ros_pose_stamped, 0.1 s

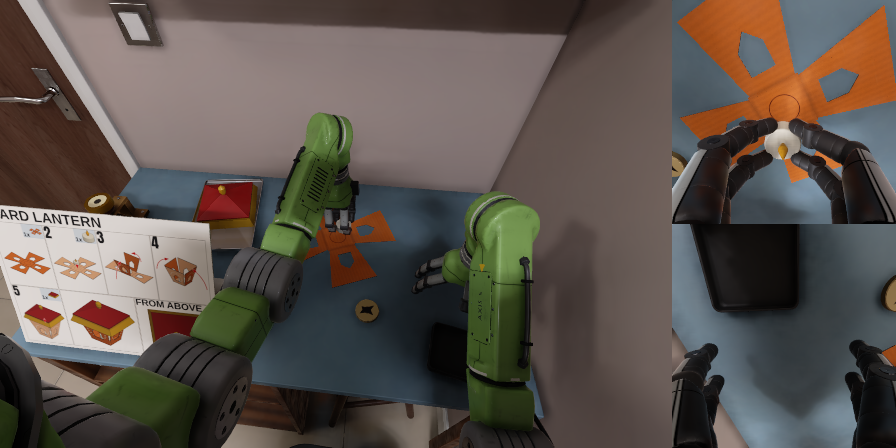R 469 -184 860, 11 -2 -99, 18 98 0, 126, tips 18 -74 147, 18 74 147, -18 74 147, -18 -74 147. L 637 66 841, -1 -12 -99, 100 -7 0, 10, tips 18 12 145, 18 -14 146, -18 -19 145, -18 15 146. Base. Camera 113 7 1468, 63 9 -77, 14 -99 0
right_pose: {position: {x: 0.4691, y: -0.1844, z: 0.8596}, orientation: {x: 0.090, y: 0.994, z: -0.003, w: 0.058}}
right_gripper: {position: 0.1261}
right_thumb: {thumb_x: 0.0184, thumb_y: -0.0738, thumb_z: 0.1467}
right_index: {index_x: 0.0184, index_y: 0.0737, index_z: 0.1467}
right_middle: {middle_x: -0.0184, middle_y: 0.0737, middle_z: 0.1467}
right_ring: {ring_x: -0.0184, ring_y: -0.0737, ring_z: 0.1467}
left_pose: {position: {x: 0.6365, y: 0.0660, z: 0.8411}, orientation: {x: 0.730, y: 0.681, z: -0.047, w: 0.040}}
left_gripper: {position: 0.0099}
left_thumb: {thumb_x: 0.0185, thumb_y: 0.0117, thumb_z: 0.1452}
left_index: {index_x: 0.0184, index_y: -0.0143, index_z: 0.1458}
left_middle: {middle_x: -0.0184, middle_y: -0.0188, middle_z: 0.1446}
left_ring: {ring_x: -0.0184, ring_y: 0.0151, ring_z: 0.1455}
base: {forward: 0.0000, left: 0.0000, turn_left: 0.000}

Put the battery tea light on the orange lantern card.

right_pose: {position: {x: 0.4682, y: -0.1835, z: 0.8603}, orientation: {x: 0.090, y: 0.994, z: -0.004, w: 0.059}}
left_pose: {position: {x: 0.6358, y: 0.0669, z: 0.8417}, orientation: {x: 0.730, y: 0.681, z: -0.047, w: 0.042}}
left_gripper: {position: 0.0004}
left_thumb: {thumb_x: 0.0176, thumb_y: 0.0093, thumb_z: 0.1443}
left_index: {index_x: 0.0194, index_y: -0.0024, index_z: 0.1417}
left_middle: {middle_x: -0.0174, middle_y: -0.0156, middle_z: 0.1433}
left_ring: {ring_x: -0.0174, ring_y: 0.0051, ring_z: 0.1424}
base: {forward: 0.0059, left: -0.0093, turn_left: 0.034}
